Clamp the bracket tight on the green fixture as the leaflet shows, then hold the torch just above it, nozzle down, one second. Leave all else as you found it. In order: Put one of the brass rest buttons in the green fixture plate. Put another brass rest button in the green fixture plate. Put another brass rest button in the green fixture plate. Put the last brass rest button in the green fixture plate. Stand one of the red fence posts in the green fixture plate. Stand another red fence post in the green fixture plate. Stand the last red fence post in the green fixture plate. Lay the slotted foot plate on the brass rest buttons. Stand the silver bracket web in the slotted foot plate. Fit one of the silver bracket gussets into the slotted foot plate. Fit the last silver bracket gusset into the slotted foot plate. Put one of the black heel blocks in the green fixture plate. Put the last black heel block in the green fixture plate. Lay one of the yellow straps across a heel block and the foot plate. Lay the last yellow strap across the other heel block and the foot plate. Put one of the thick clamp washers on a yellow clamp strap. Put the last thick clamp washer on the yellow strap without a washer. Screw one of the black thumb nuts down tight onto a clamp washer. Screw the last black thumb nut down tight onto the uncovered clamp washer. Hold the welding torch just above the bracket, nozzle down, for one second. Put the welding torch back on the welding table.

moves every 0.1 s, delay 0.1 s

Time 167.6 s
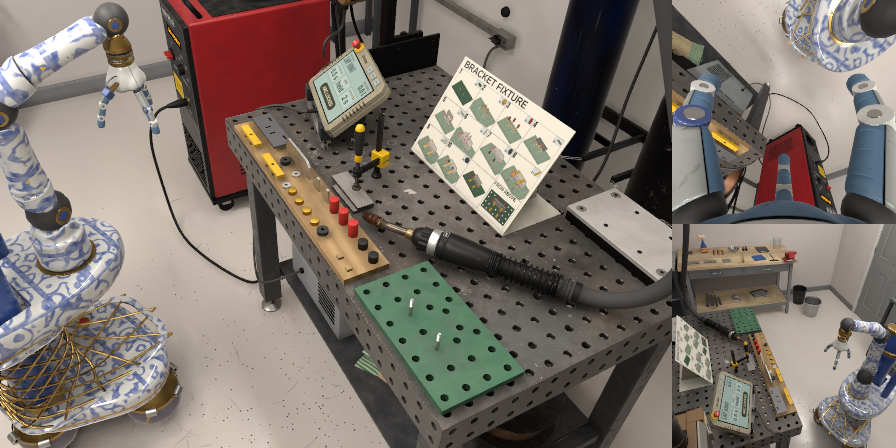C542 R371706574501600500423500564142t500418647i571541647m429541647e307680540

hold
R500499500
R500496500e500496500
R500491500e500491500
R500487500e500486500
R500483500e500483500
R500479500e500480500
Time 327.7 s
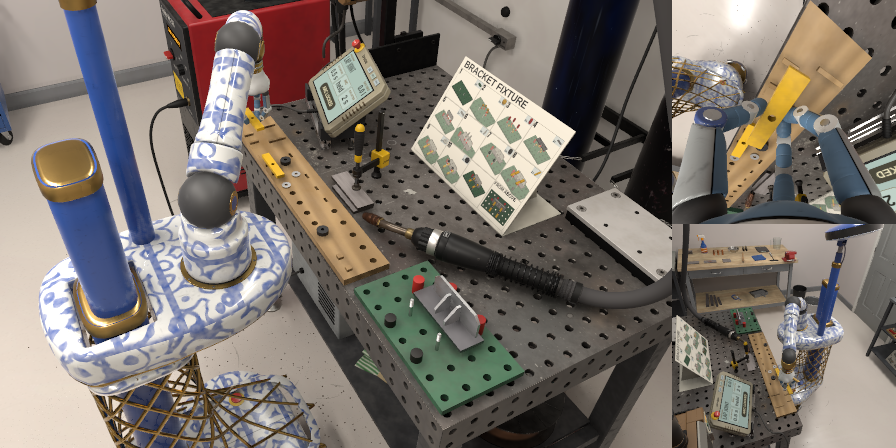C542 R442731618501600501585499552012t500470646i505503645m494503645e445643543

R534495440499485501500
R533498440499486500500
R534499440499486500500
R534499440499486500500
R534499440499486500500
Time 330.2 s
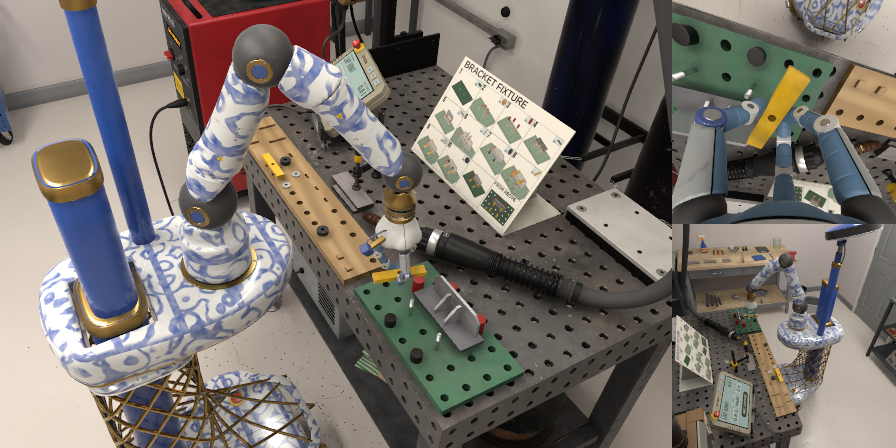C542 R532730461503600499472502596012t500470646i505503645m494503645e470613465

R534500441498486499500
R531501446498487498500
R523507460499490498500
R514513474499494499500
R507515488499497499500
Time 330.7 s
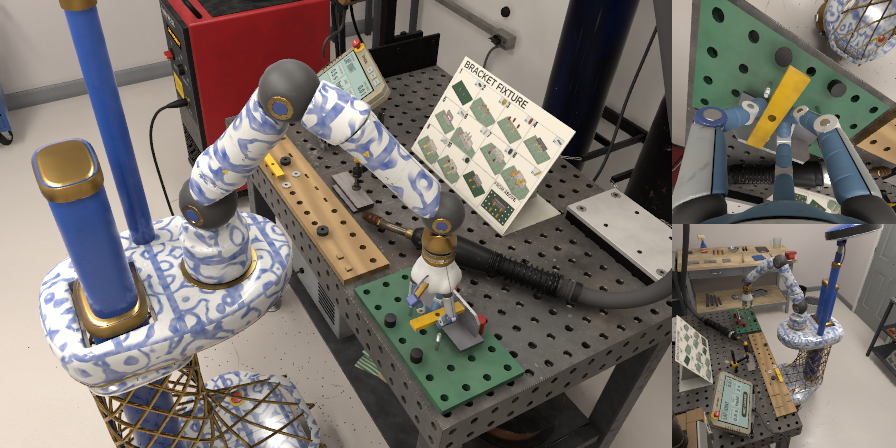C542 R545732439504600498454504589012t500470646i505503645m494503645e478619454

R503513496
R500510500
R500507500
R500503500
hold
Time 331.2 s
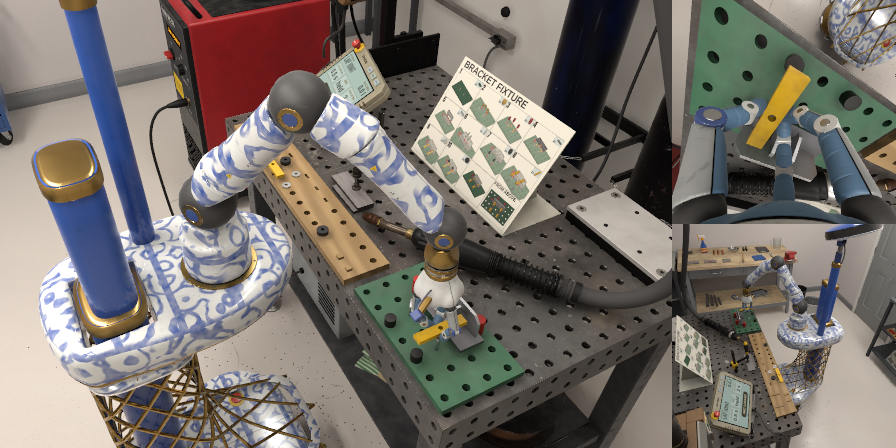C542 R546738437505600498453504588012t500470646i505503645m494503645e483623451

hold
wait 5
R500500499
R499501499
R499502499499501500500
R499503499
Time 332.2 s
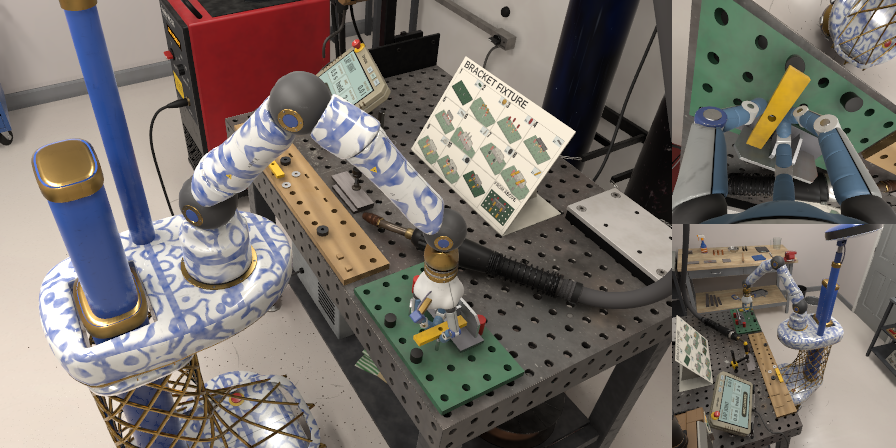C542 R546738437505600497453505588012t500470646i505503645m494503645e483623451

R500504500
R500504500
R500504500
R499505500
R499505500
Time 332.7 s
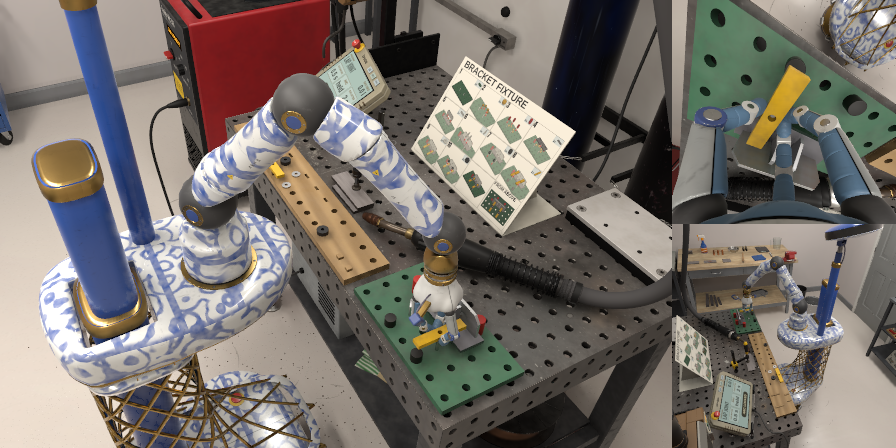C542 R546740436505600497454505588012t500470646i505503645m494503645e484624451

R500505500
R500505500
R500505500
R500504500
R500504500
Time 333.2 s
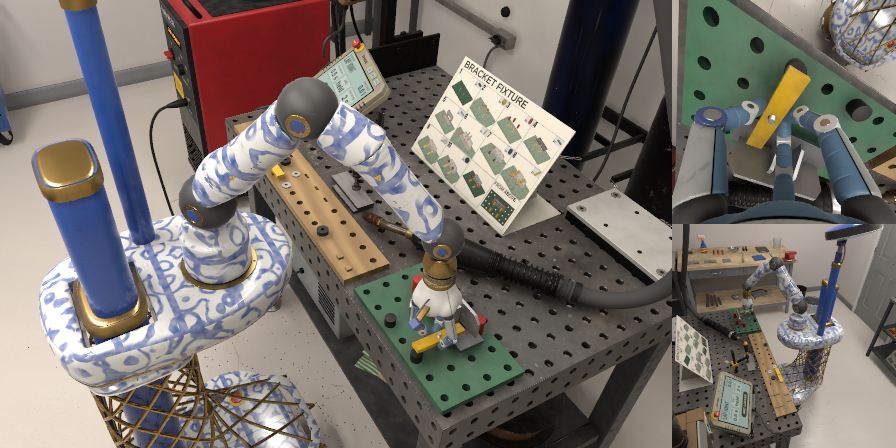C542 R546744436505600497454505588012t500470646i505503645m494503645e485625451

R500505501
R500505500
R500506500
R500505500
R499504500
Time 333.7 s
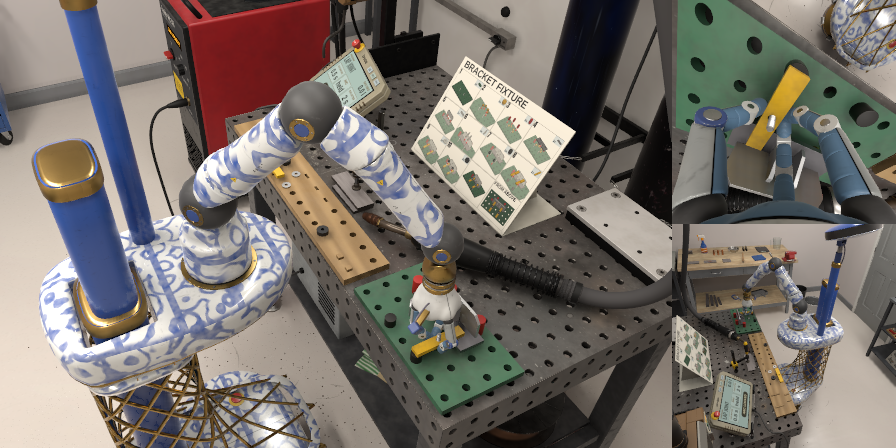C542 R546746436505600497453505588012t500470646i505503645m494503645e487627450

R499504500
hold
R500502500
R500499500
hold
R500500500
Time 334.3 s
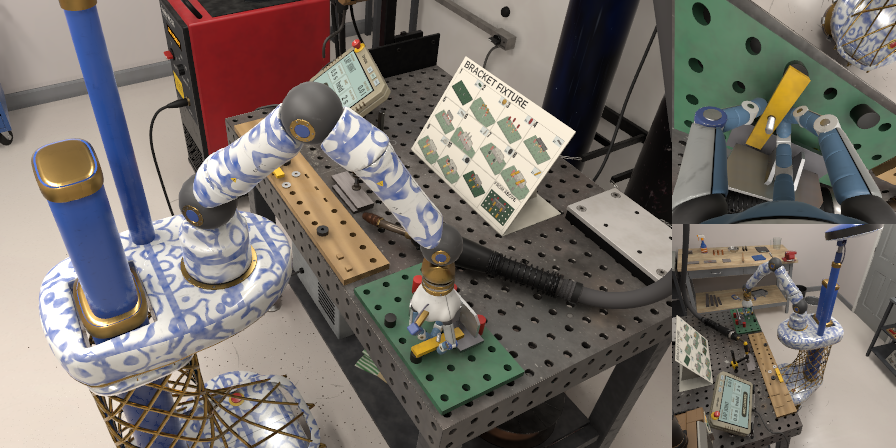C542 R546747436505600496453506588012t500470646i505503645m494503645e487627450

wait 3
Rt500513495i486492489m514492490
R500499500t500505498i500500497m500500497
R500498500t500494501i521512502m480512502
R500495500t500488501i526515502m470517502
R500488500t500487501i531517502m472516502
R500479501t500492500i518510500m483509500
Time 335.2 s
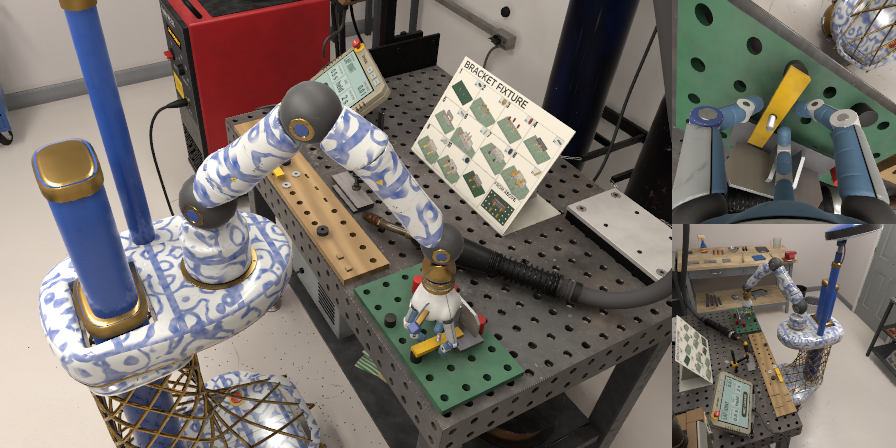C542 R546746436505600497453505588047t500462647i523514647m475515647e487627450

R498470504t500498500m490505500
R494465510500501500500m497502500
R485473526501507500500m500501500
R477486542501513501500m501500500
R470495552501517501500m501499500
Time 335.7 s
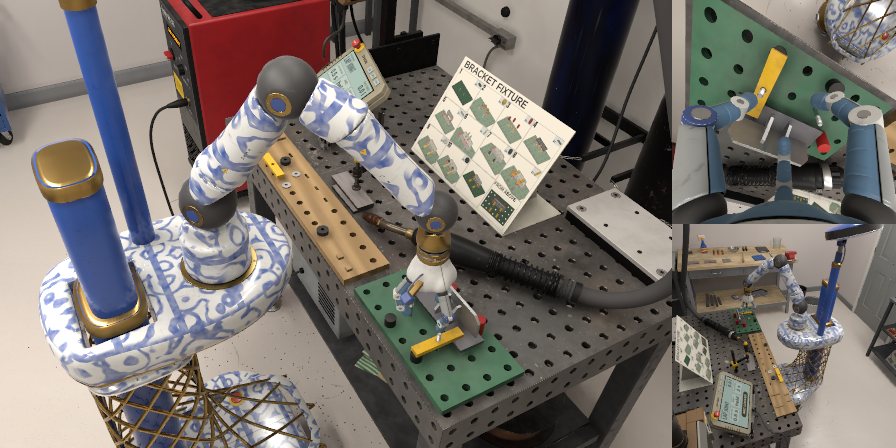C542 R542732444506600497460505591069t500458647i537521646m463522646e478619455

R468498555502517501500
R467499557502517502500
R466500558502517502500
R466500558501517502500
R466500558501517501500
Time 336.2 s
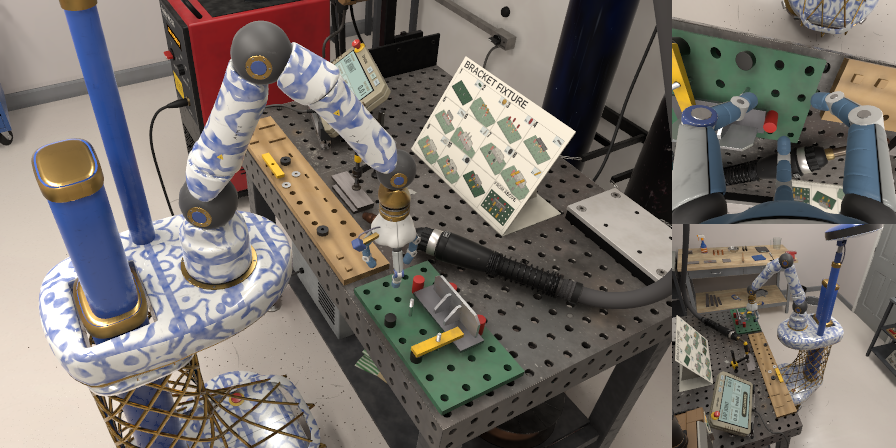C542 R523731476504600497492503600068t500458647i537521646m464521647e465610471

R467500558502517502500
R467500558502517502500
R467500557501517502500
R467501557501517501500
R467500558502517501500
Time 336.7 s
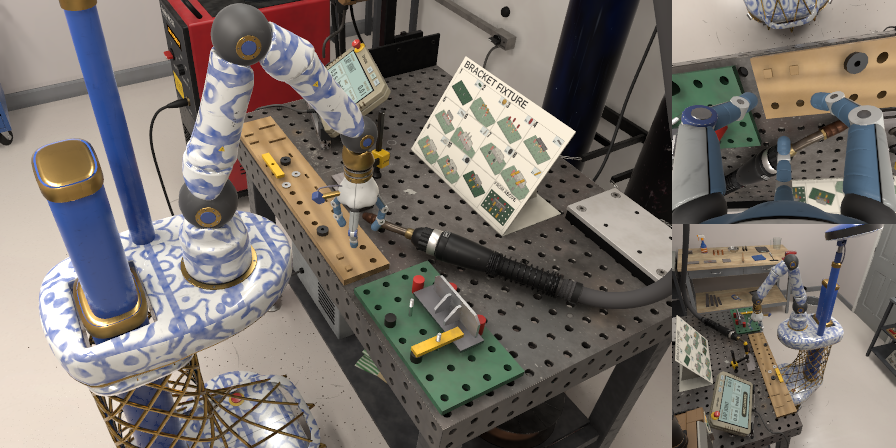C542 R507731502502600498519502598068t500458647i537521646m464521647e458608479

R467500558502517501500
R467500559501517501500
R467501558501517501500
R466501559501517501500
R466501558501517501500
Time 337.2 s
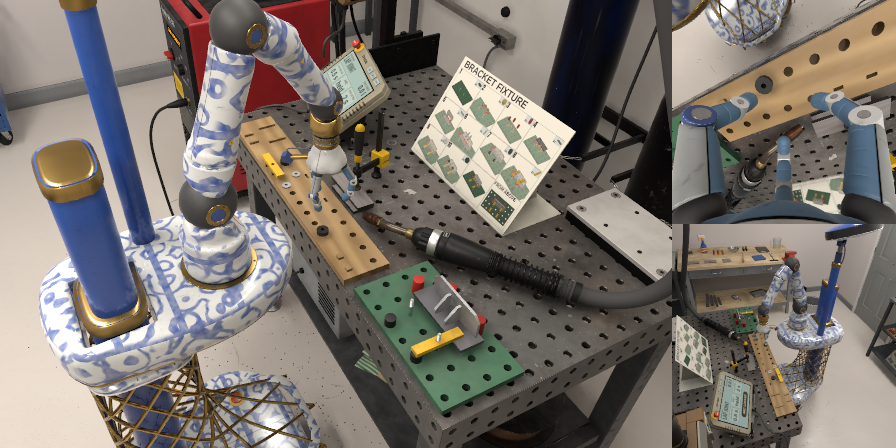C542 R490731532502600499548500588068t500458647i537521646m464521647e456609488

R467500559501517501500
R467500558501517501500
R467501558501517501500
R466501559501517500500
R467501559501517500500
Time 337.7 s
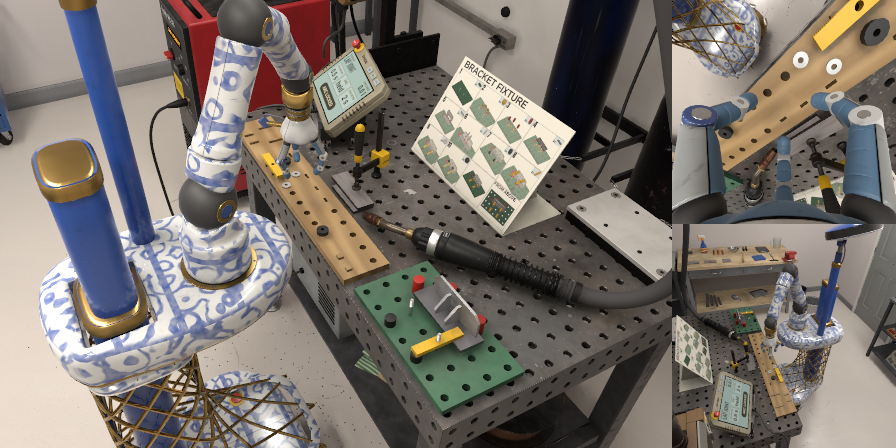C542 R473731562500600499572501569068t500458647i537521646m464521647e456613503

R467501558501516500500
R470506552501515500500
R475512543501513500500
R485520527501508500500
R494525512
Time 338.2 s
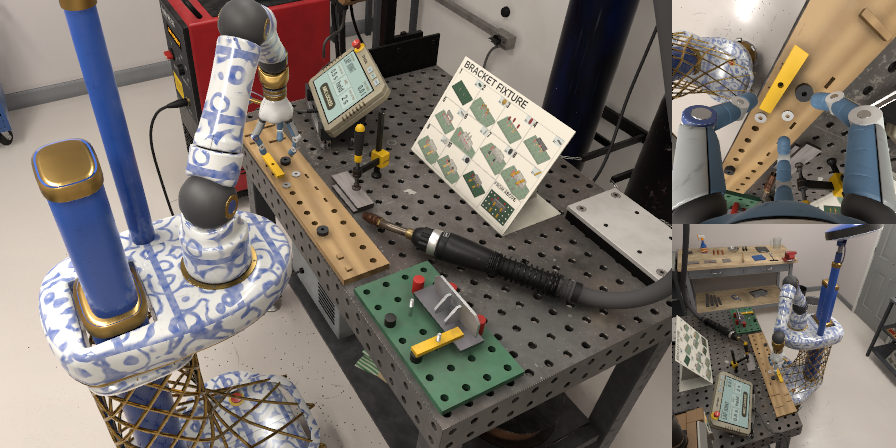C542 R457734588500600499588500548068t500458647i537521646m464521647e453623522

R499523503
R500516500
R500510500
R500507500
hold
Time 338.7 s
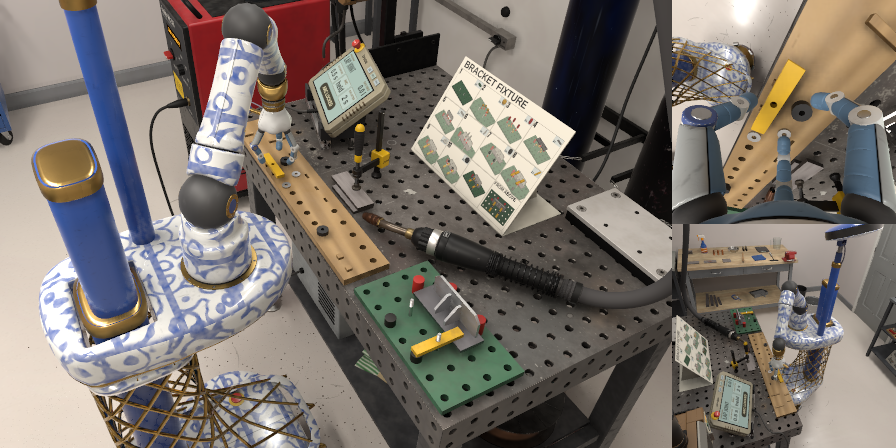C542 R457743589500600499588500547068t500458647i537521646m464521647e453628528

hold
hold
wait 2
R500504500t500505500i496498500m504498500
R499509500e505504503
R499511500t500505500i496497500m504498500e505505504
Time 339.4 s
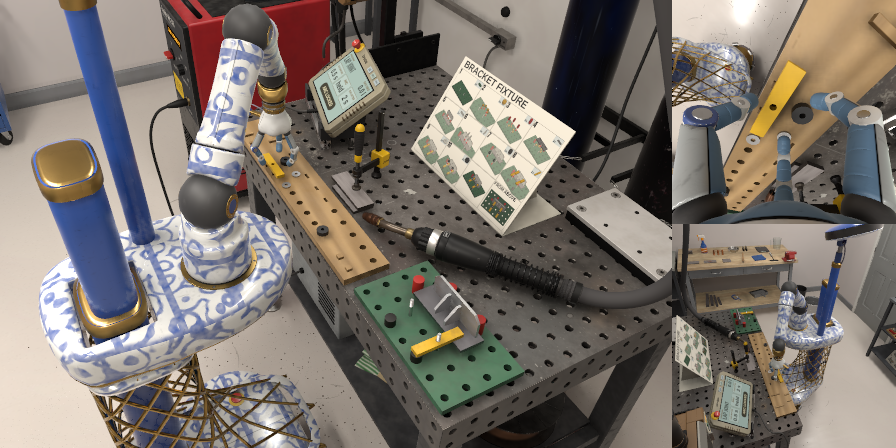C542 R456746589500600500588500547063t500461647i534520646m466520647e454629529

R500510500501501501500t500506500i496497500m504497500
R500508499t500506500i496497500m504497500
R500506500t500506500i496498500m504497500
R500503500t500506500i496498500m504498500
Rt500506500i496498500m504498500
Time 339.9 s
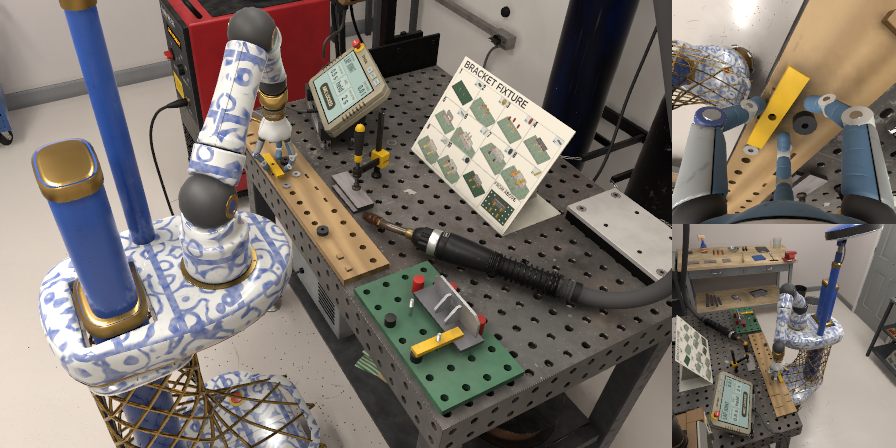C542 R456750589500600500589500546050t500469647i529517646m471516647e455631531

Rt500500499i496498500m504498500
Ri496498500m504498500
Rt500497500i496498500m504498500
Ri496498500m504498500
Ri496498500m504498500
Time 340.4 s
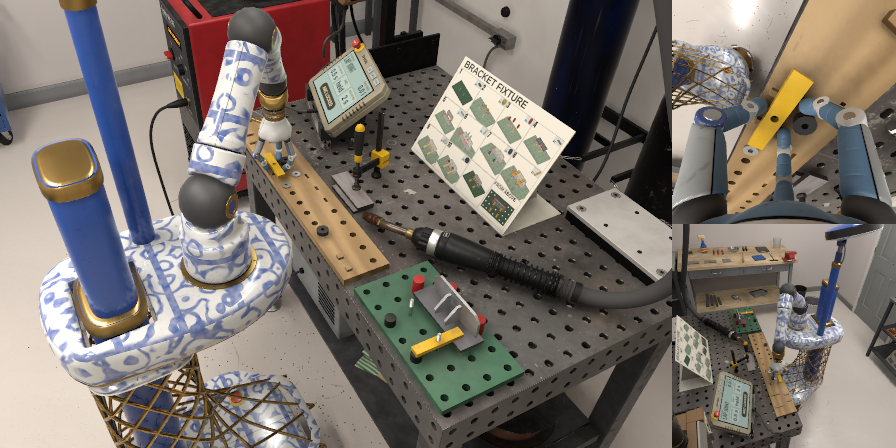C542 R456750589500600500589500546041t500469646i524514646m476513647e455631531

Ri496498500m504498500
Ri496498500m504498500
Ri496498500m504498500
Ri496497500m504497500
Ri496497500m504497500
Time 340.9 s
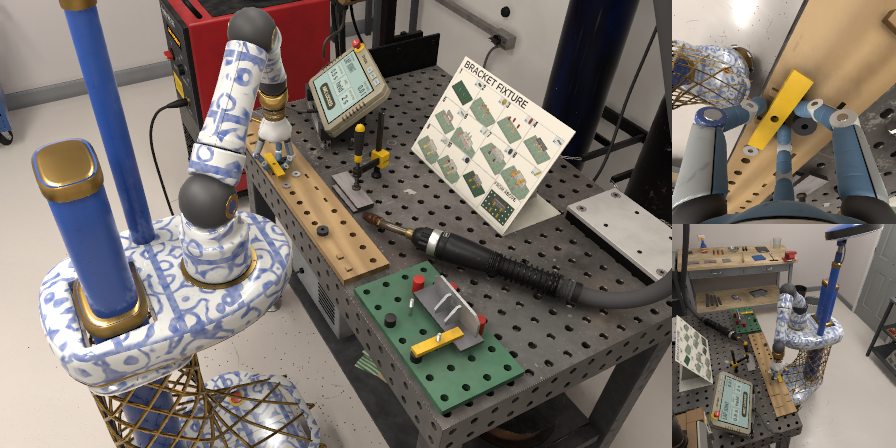C542 R456750589500600500589500546033t500469647i518511646m482510647e455631531

Ri496497500m504497500
Ri496498500m505498500
Ri496498500m505498500
Ri495497500m505497500
Ri495497500m505497500
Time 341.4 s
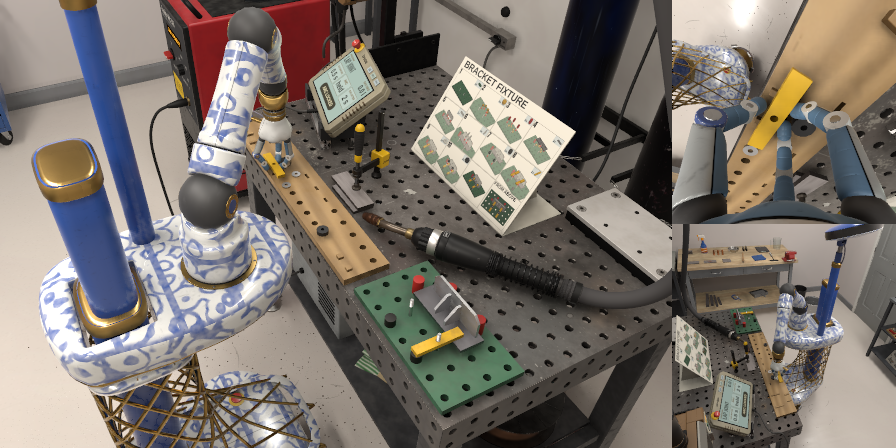C542 R456750589500600500589500546024t500469647i513508647m488507647e455631531

Ri495497500m505496500
Ri495497500m501499500
Ri495497499m500500499
Rt500502499i498499498m503498498
Rt500508498i492495495m510494495
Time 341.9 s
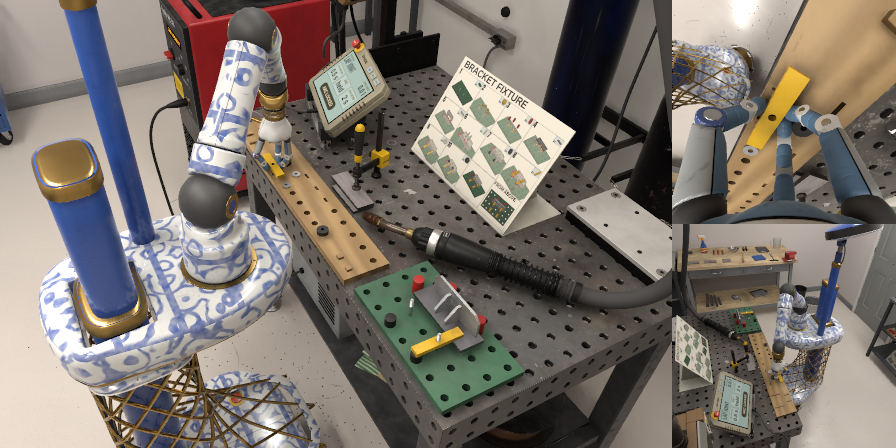C542 R456750589500600500589500546017t500469647i507505647m491505647e455631531

Rt500514495i487491490m517490490
Rt500517494i482489487m519488487
R500498500
R500489500
R501476499
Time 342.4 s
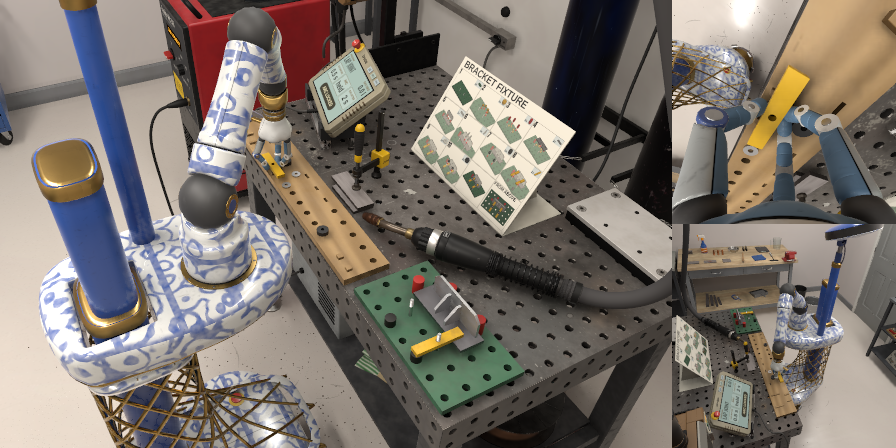C542 R456749589500600500589500546012t500471646i506503646m495504646e455631531

R502461496
R505454491500498500500
R513462478500492500500
R522477463499486500500
R529490451499482500500
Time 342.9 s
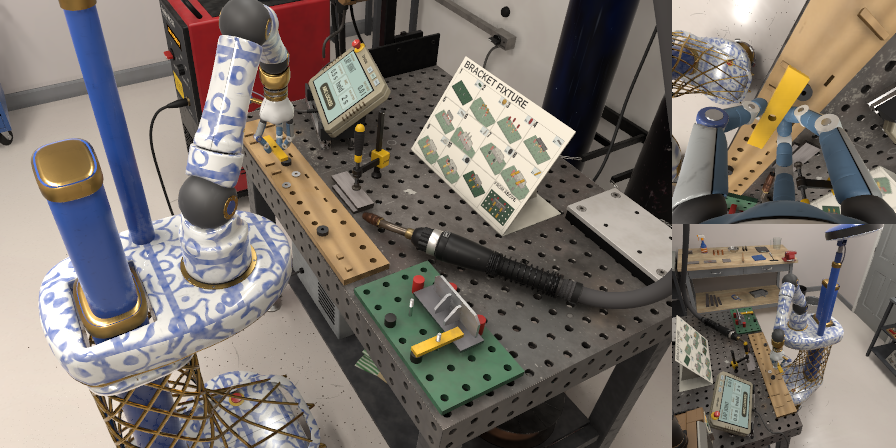C542 R460731583500600501585499553012t500471646i506503646m495504646e454621520

R532496446500481500500
R533499443500480500500
R534499442499480500500
R533499442499480500500
R533499443499481500500
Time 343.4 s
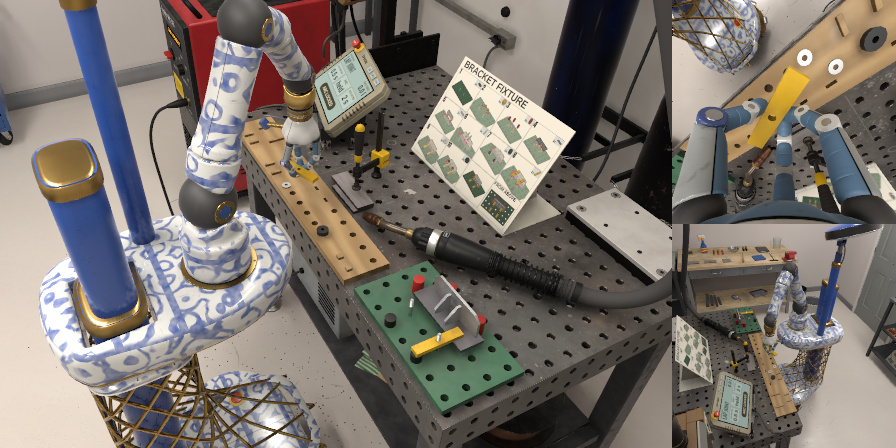C542 R477730554500600501562499579012t500471646i506503646m495504646e457612500

R533499443499481499500
R534500442499480499500
R534500442499480499500
R535499442498480499500
R534499443498480499500
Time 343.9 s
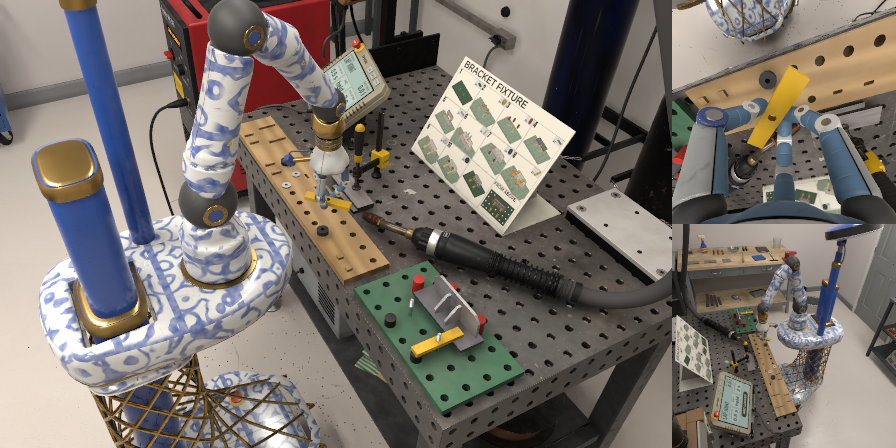C542 R495730525501600501531499595012t500471646i506503646m495504646e456608486

R534499443498480499500
R533500443498481499500
R534500442498481498500
R534500443498481498500
R534499442498480499500
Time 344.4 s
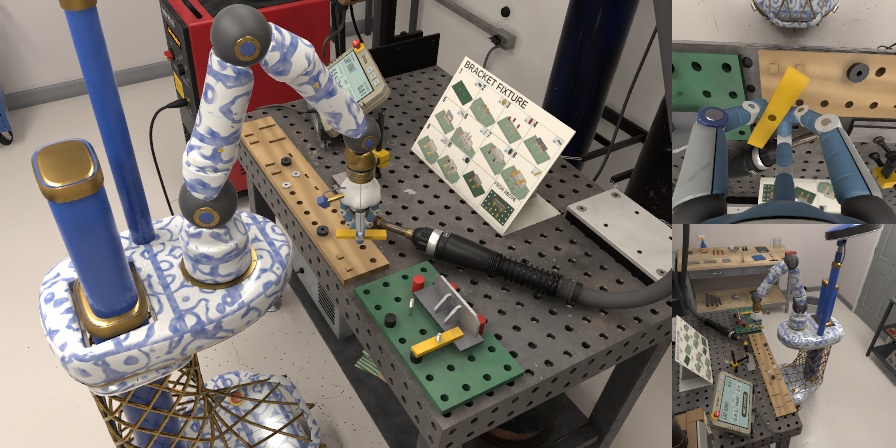C542 R512730495503600499496501600012t500471646i506503646m495504646e458608478

R534499442498480499500
R534500442498480498500
R533500444498481498500
R530501449498483499500
R522506463498488499500
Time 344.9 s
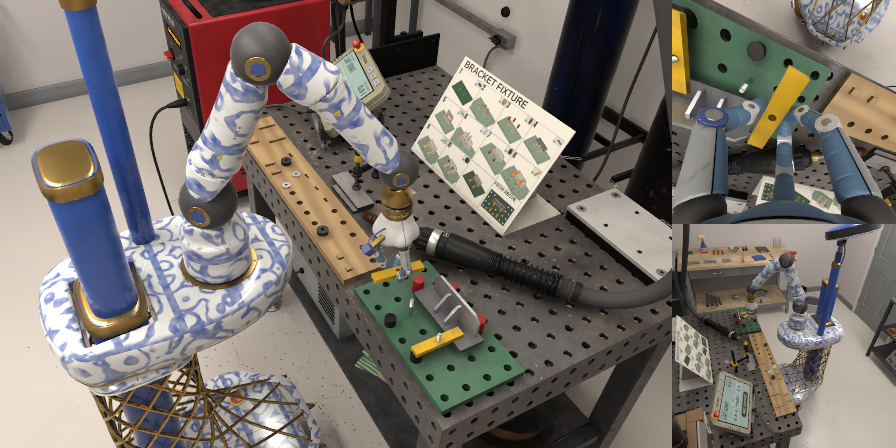C542 R529730466504600498462503592012t500471646i506503646m495504646e467611468

R513512479498493499500
R506514492499497499500
R502513497
R500510499
R500507500
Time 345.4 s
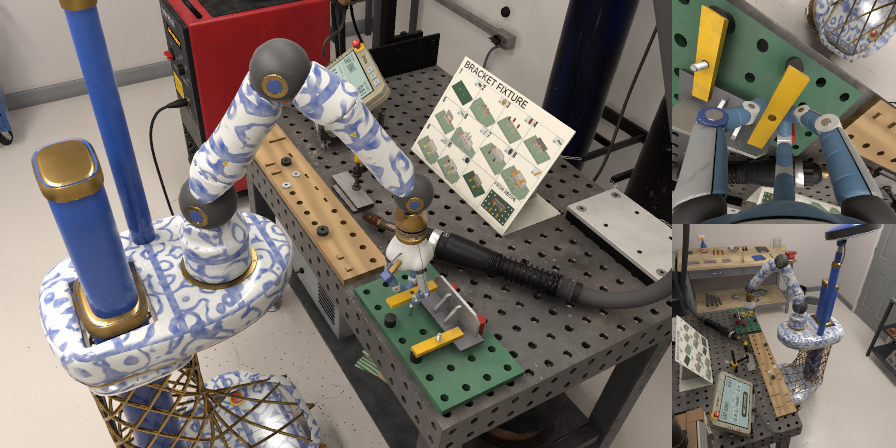C542 R534736458505600497453505588012t500471646i506503646m495504646e475615463

hold
R500500500
hold
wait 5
R501500501499500499500
R501501502
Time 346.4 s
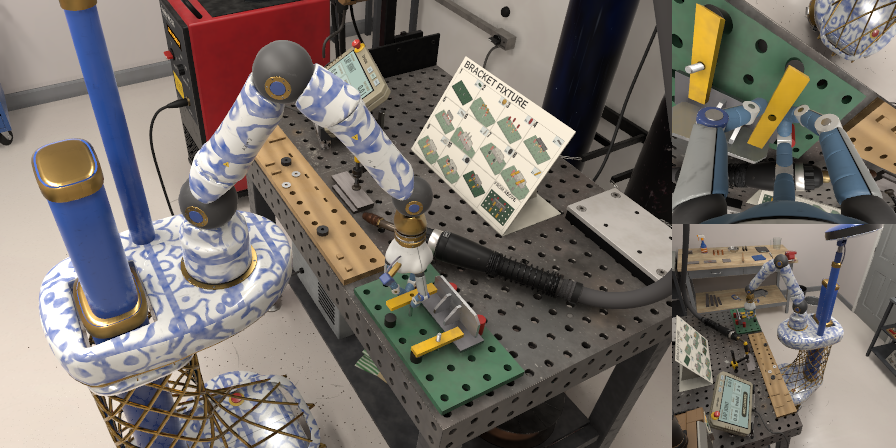C542 R534737458505600497454505588012t500471646i506503646m495504646e476616463

R501502502
R501503500
R500504500
R500505500
R500505500
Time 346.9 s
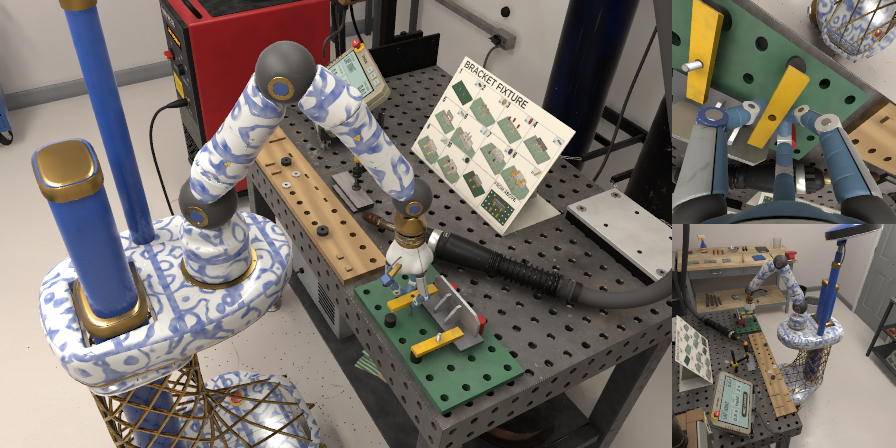C542 R535739459506600496454506588012t500471646i506503646m495504646e477617463

R500505500
R499504500
R499504500
R500505500
R500505500
